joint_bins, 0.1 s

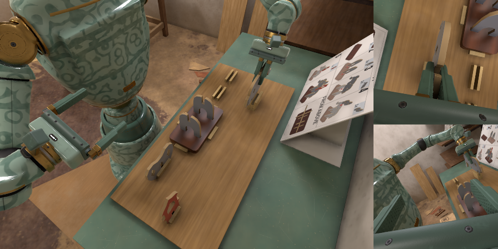R joints 35 38 6 109 -87 109 -66, 412 -212 318, -9 99 -7, 96 7 -26, 110. L joints 105 55 -103 87 -82 75 -78, 556 255 150, 8 -50 -86, -99 -17 0, 9. Torso joints 292. Camera 771 -308 681, -42 41 -81, 75 66 -5

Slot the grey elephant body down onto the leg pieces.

127 128 128 128 128 128 127 255 131 127 129 140 125 125 143 0 130
